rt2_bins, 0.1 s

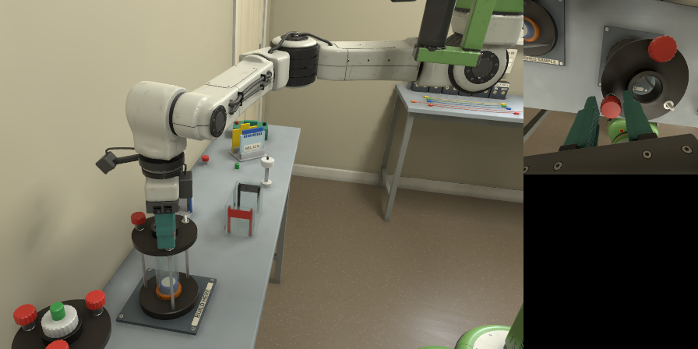R 826 427 205, 0 0 -100, 41 -91 0, 33. Base. Camera 546 929 619, 20 -86 -46, -97 -25 5

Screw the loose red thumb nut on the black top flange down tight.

0 128 128 128 127 128 163 164 128 128 128
